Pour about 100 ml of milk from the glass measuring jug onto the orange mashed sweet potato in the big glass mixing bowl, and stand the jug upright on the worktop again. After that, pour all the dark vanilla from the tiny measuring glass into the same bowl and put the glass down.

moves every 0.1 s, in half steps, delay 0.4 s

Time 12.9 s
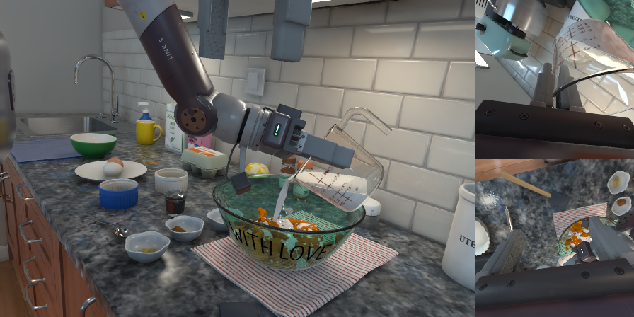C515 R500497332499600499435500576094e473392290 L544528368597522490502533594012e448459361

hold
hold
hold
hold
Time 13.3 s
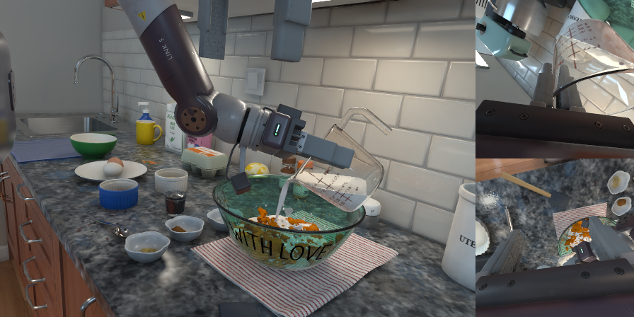C515 R500497332499600499435500576094e473392290 L544528368597522490502533594012e448459361

hold
hold
hold
hold
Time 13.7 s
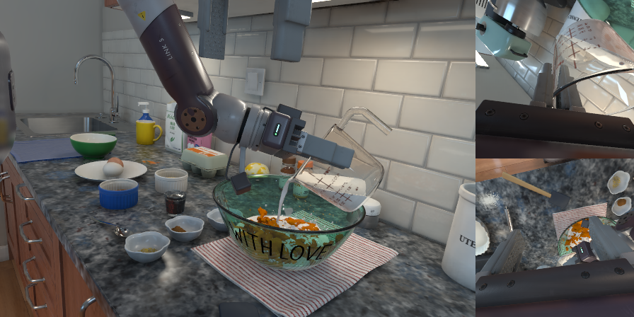C515 R500497332499600499435500576094e473392290 L544528368597522490502533594012e448459361

hold
hold
L499494498504500502500
L503494498507500510500
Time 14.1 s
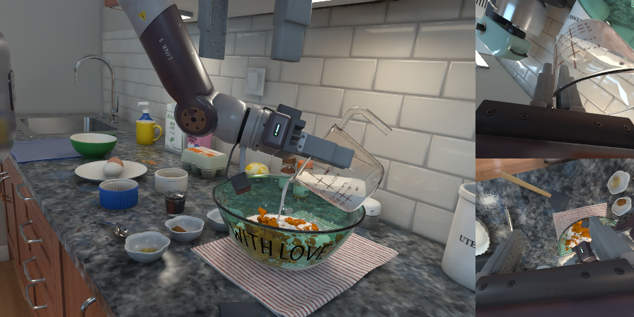C515 R500497332499600499435500576094e473392290 L544528368597522490502533594012e448459361

L507484496508500516500
L508476495510500522500
L508470495512500523500
L507470496512500523500
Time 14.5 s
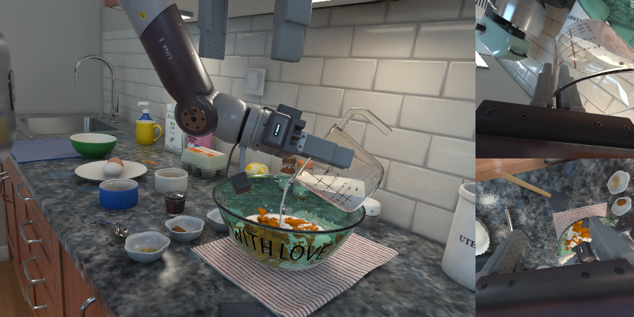C515 R500497332499600499435500576094e473392290 L544528368597524490502532595012e448459361

L504480499511502524500
L503488508512502526500
L492498524513502527500
L481500544513504527500
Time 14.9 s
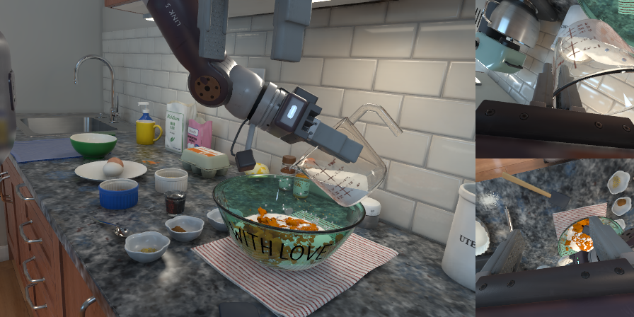C515 R500497332499600499435500576094e473392290 L546525368591541492496526596012e448450359

L463504564513504527500
L452504581514504525500
L445504588514504525500
L445506588514504525500
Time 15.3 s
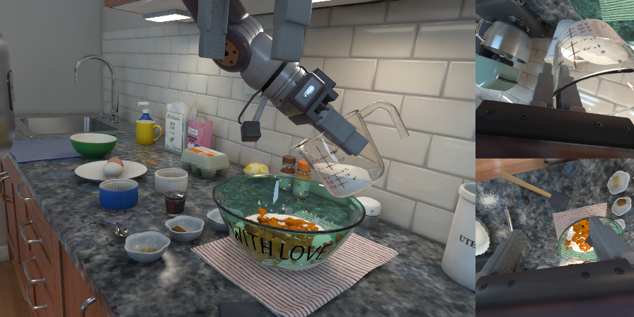C515 R500497332499600499435500576094e473392290 L547524369580560495493518598012e451441359

L447508587514504525500
L447510587514502525500
L445510588514500525500
L445510588514496525500
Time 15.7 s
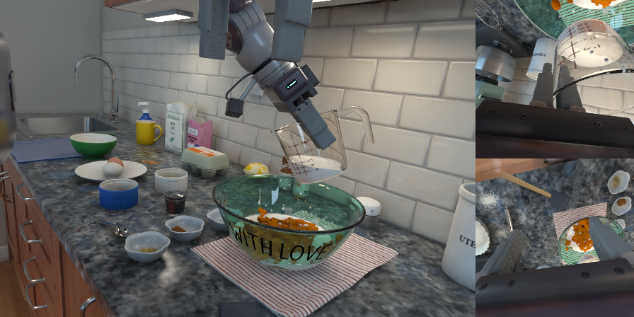C515 R500497332499600499435500576094e473392289 L538526385566575498493509599012e455431367

L446510590512494523500
L448512589511492521500
L448518586508486516500
L451528582507482510500
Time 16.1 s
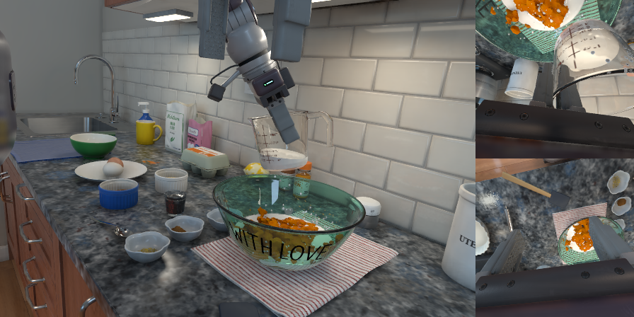C515 R500497332499600499435500576094e473391289 L527529403550586504494499600012e457427377

L463548564505480504500
L476570547503478501500
L487584525503480501500
L495588508503486501500
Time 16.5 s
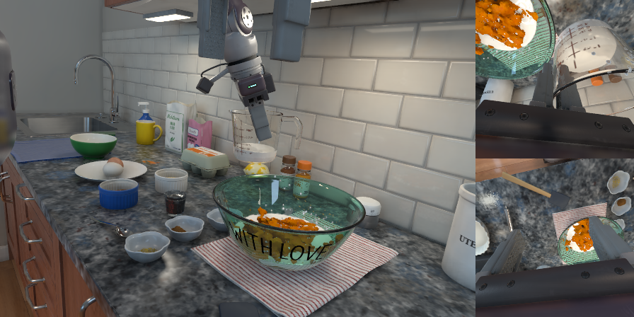C515 R500497332499600499435500576094e473391289 L516533422535593512488492599012e456429386

L499580498502492499500
L498566497
L493546497503498501500
L492530495
